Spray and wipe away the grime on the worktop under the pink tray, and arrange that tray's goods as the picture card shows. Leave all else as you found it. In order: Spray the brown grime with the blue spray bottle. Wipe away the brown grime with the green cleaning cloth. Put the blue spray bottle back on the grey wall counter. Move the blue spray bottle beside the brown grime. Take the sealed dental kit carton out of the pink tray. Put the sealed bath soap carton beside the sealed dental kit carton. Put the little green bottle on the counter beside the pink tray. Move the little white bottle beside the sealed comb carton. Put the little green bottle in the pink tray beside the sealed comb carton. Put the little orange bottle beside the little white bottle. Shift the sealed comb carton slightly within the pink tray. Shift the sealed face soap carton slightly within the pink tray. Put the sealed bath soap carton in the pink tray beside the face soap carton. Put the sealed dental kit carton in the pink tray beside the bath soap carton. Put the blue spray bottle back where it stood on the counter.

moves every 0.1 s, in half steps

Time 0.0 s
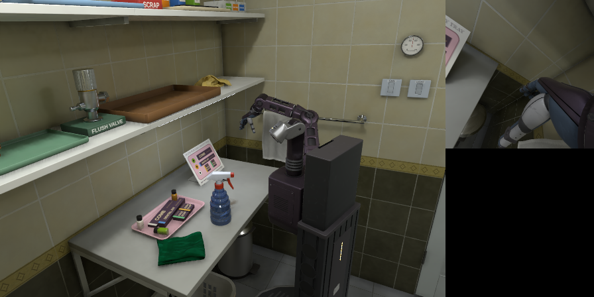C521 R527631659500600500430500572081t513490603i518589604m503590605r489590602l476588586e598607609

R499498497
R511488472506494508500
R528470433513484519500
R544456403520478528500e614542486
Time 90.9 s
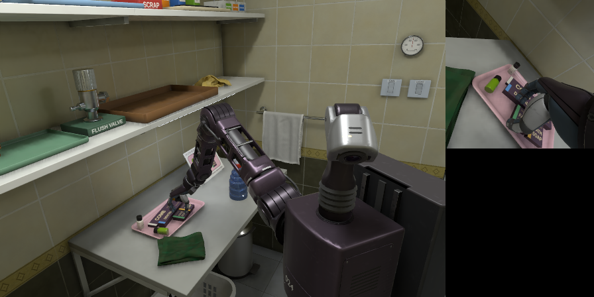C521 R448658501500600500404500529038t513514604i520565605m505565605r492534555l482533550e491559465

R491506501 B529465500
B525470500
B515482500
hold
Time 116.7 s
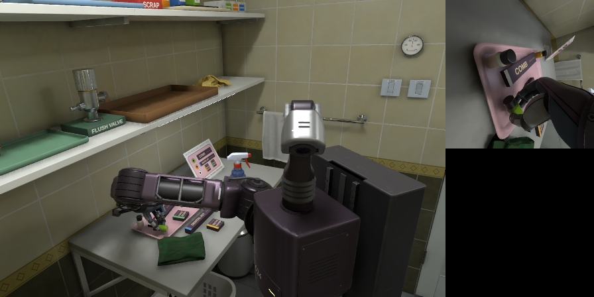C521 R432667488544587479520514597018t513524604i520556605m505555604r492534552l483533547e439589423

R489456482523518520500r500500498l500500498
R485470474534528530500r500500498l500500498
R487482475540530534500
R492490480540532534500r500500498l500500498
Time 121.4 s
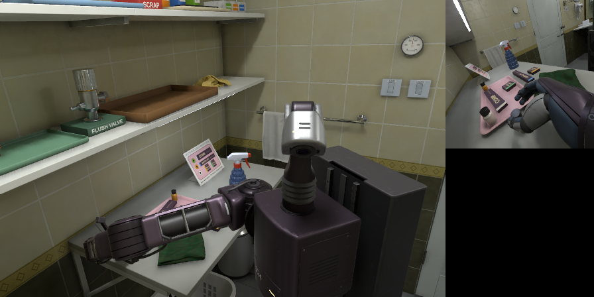C521 R417659472481548586598499522031t512518604i520562605m506562605r492534553l482533549e443602391

R495482541462470473500
R494486544457466469500r500500502
R494486544459466470500
R494486544459466470500e498424579
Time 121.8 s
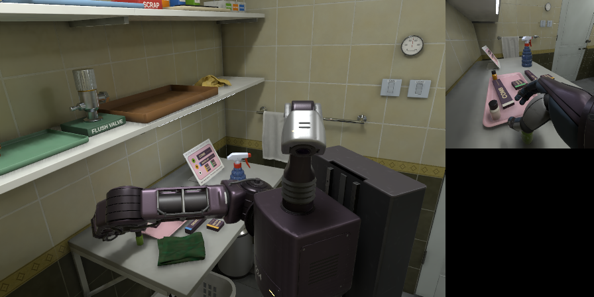C521 R415656480476574563588490546032t512518604i520562605m506562605r492534555l482533550e441588400

R493486546457464469500e502428591
R491486548457464471500e506442590
R491486548457466471500e509458589
R490488545459466472500e512472588
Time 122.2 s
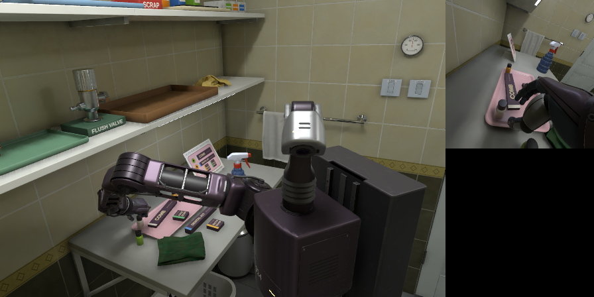C521 R413654489483593532572490569032t512518604i520562605m506562605r492534556l482533550e442576419

R490488545457464469500e512486586
R489490547457464469500e509508583
R493490535468472477500e505514563
R499496516483486488500
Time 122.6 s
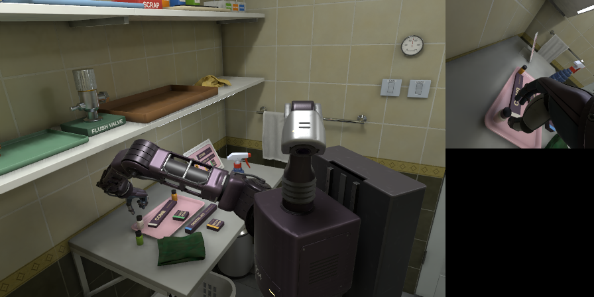C521 R411652497498600502553499585032t512518604i520562605m506562605r492534556l482533550e443575434

hold
hold
hold
hold
hold
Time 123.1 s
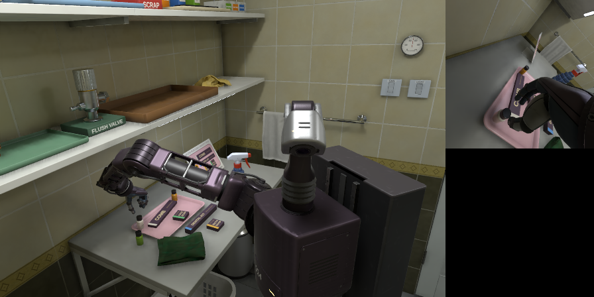C521 R411652497500600500551500586032t512518604i520562605m506562605r492534556l482533550e444576436

hold
R501500498
hold
hold
hold
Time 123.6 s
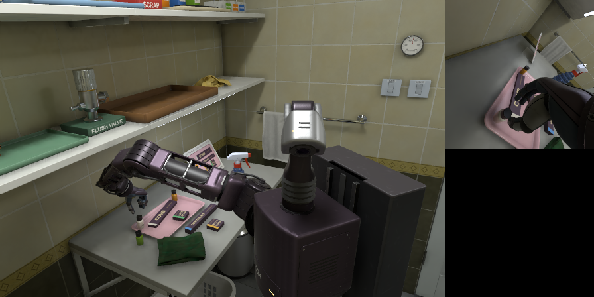C521 R411653497500600500551500586032t512518604i520562605m506562605r492534556l482533550e444576436

R503520499
R503540499e487538494
R502544501e485546489
R500532500e487540489
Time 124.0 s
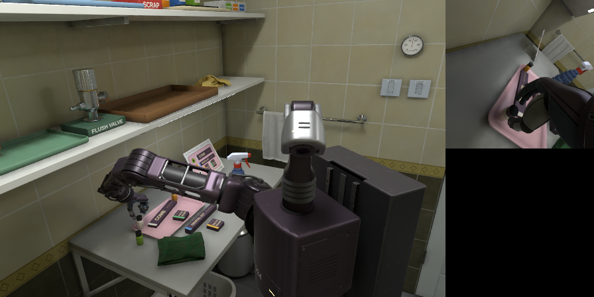C521 R411660497500600500551500586032t512518604i520562605m506562605r492534556l482533550e442582434

R501522498e494524498
R503514499e499512502
Re499508502
hold
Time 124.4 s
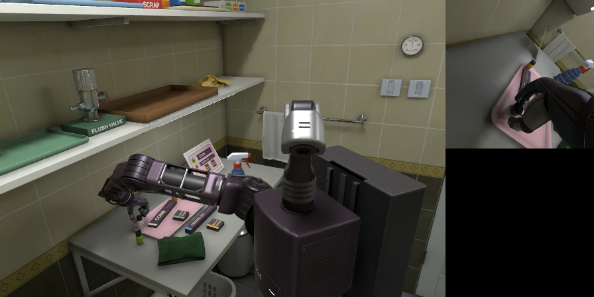C521 R411663497500600500551500586032t512518604i520562605m506562605r492534556l482533550e441585434

hold
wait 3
R504498499
hold
hold
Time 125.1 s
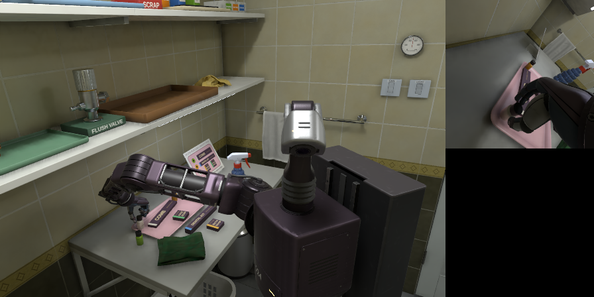C521 R411663498500600500551500586032t512518604i520562605m506562605r492534556l482533550e441585434

hold
Rt501511500i500489500m500488500
hold
Rt500502500i500498500m500499500
Rt500505499i499499500m499499499r500500499l500500499
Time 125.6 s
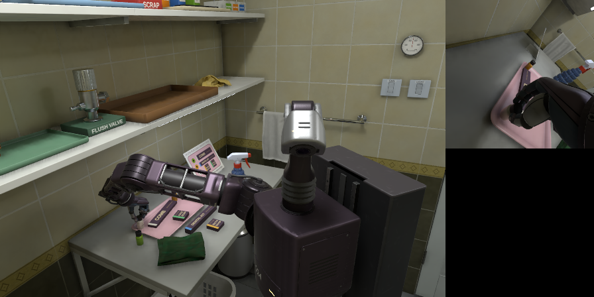C521 R411662498500600500551500586018t513524605i520554605m506554606r492534556l482533550e441585434

Rt501510497i499498499m499497498r500500497l500500498
Rt501512497i499494499m500494498l501500498
R503484499i499494498m500494498l501500498
R503462497r500500498l501500498
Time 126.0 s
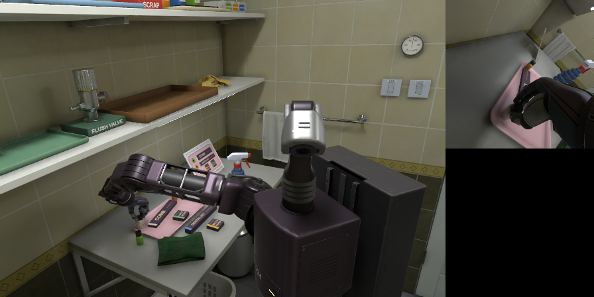C521 R411662498500600500551500586016t513526604i520555605m505554605r492534553l482533548e441584433

R518458489500488500500r500500498
R545474477500470500500r499500498l500500498
R569490468500458500500r499500498l500500498
R577498462500452500500
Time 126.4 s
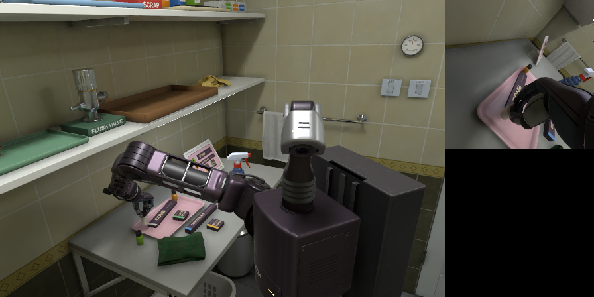C521 R416656495500600500539500592015t513526604i519554605m505554605r492534551l483533546e443572427

R579498463500452500500r500501498l500500498
R579500463501450498500
R562510470501462498500
R533528481500480500500t500510497r500501498l500501499
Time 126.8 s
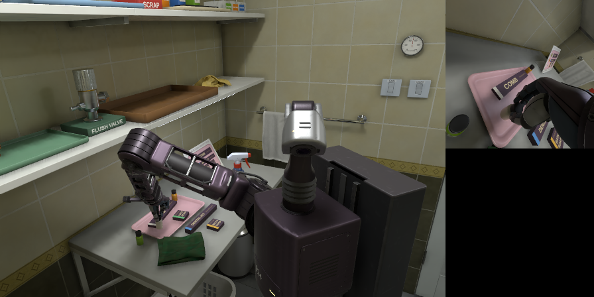C521 R433657487500600500503500600015t513526604i519554605m505554605r492535549l482533544e447563420

R508534494
R500524500
R501510498
hold
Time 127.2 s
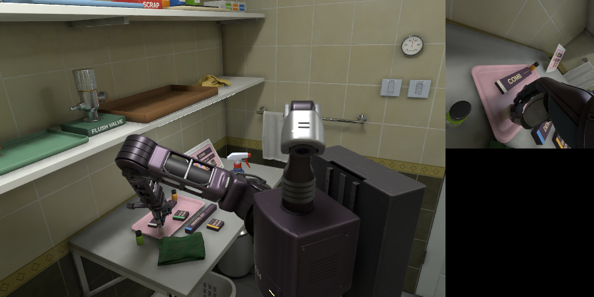C521 R434662486500600500501500600015t512526604i519554605m505554605r492535547l482534543e445567420

hold
hold
hold
hold
Rt500508498i500496499m500496499r500501500l500501500
